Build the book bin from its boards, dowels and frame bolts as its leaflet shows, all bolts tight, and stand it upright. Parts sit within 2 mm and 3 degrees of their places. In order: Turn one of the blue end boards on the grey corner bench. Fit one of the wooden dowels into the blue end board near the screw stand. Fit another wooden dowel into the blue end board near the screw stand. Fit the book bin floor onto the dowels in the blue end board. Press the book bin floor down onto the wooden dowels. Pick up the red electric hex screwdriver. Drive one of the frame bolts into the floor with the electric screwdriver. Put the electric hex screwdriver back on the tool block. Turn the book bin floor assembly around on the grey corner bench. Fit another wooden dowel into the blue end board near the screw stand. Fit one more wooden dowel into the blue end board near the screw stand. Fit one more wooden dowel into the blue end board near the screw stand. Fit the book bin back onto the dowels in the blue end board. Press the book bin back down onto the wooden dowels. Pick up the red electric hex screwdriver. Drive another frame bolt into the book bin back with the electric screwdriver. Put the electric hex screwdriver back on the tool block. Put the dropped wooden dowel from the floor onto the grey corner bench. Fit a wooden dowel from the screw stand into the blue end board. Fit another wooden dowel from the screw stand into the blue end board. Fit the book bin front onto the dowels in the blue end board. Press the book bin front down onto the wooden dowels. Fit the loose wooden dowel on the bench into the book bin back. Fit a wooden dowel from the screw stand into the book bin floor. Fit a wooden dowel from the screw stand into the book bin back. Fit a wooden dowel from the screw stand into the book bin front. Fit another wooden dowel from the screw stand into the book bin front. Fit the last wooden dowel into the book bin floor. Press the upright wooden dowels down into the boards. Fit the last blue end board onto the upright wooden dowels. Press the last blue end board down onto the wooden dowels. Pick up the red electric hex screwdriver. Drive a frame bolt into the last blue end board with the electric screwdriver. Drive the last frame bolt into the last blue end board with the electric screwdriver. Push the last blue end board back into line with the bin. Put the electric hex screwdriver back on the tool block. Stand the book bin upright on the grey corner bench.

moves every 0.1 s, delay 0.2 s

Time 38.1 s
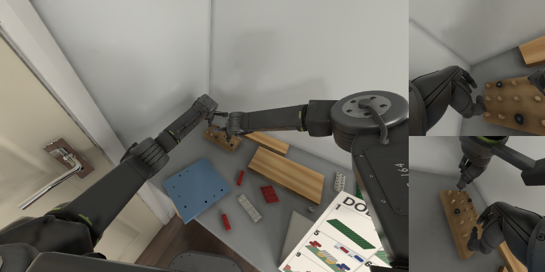C547 R528630369500600500508500600010t515524590i515555591m505537563r492534556l482533550e577548302 L508630393500600499492499400010t514476590i514445591m505463562r492466556l482467550e461587309

hold
hold
R500499500
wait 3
R500510497500500499500 L498510497501499500500
R499520496 L498520496
R499523496 L498523496
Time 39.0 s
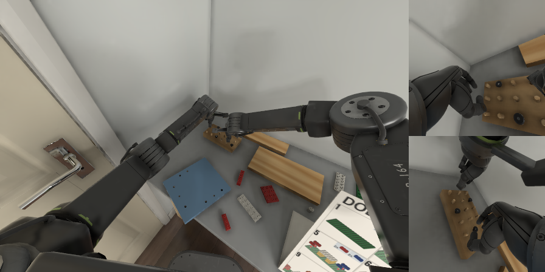C547 R528630369500600500508500600010t515524590i515555591m505537563r492534556l482533550e576548302 L508630393500600499492499400010t514476590i514445591m505463562r492466556l482467550e461587309

R499519497e498518501 L499518497e504503497
R499513498e500517500 L499513498e503500499
R500510498e502517499 L499510498
hold
hold
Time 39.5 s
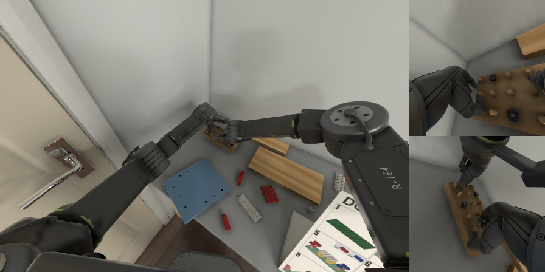C547 R528638368500600500508500600010t515524590i515555591m505537563r492534556l482533550e576554302 L508638392500600500493500400010t514476590i514445591m505463562r492466556l482467550e462590307

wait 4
L500499498
hold
hold
hold
Rt500503500i500497500 Lt500497500i500502500
Rt500505500i500495500 Lt500495500i500505500
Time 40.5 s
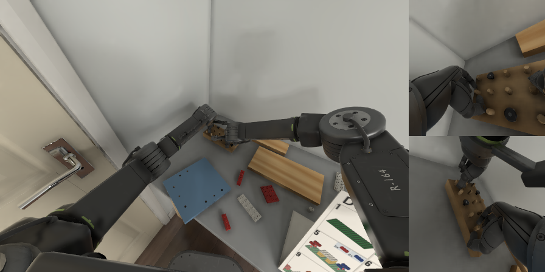C547 R528640368500600500508500600010t515524590i515555591m505537563r492534556l482533550e576556302 L508640392500600500493500400010t514476590i514445591m505463562r492466556l482467550e462590307

hold
Ri501495500 Li500505500
Ri501495500 Li500505500
Rt500501500i501495500 Lt500499500i500505500
Rt500502500i501495500 Lt500499500i501505500
Rt500503500i500495500 Lt500497500i501505500
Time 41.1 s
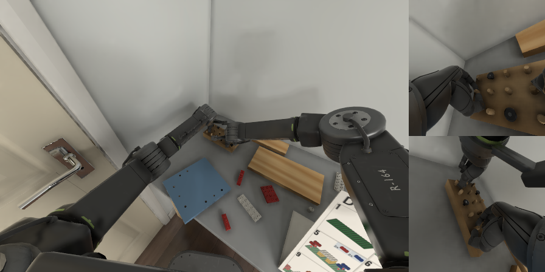C547 R528640368500600500508500600002t515529590i515549592m505537563r492534556l482533550e576556302 L508640392500600500493500400002t514472590i515451592m505463562r492466556l482467550e462590307

Rt500501499i500499499 Lt500499499i500502499
Rt500504497i500497497m500500498r500500498l501500498 Lt501496497i501503497m500500498r500500498l501500499
R500500499t501506496i501494495m500500497 Lt501493496i501506495m500500497l501500498
Rr500500497 Lr500500497
Rt501506498i502493497m500500497l501500498 Lt501493497i501507497m500500497l501500498
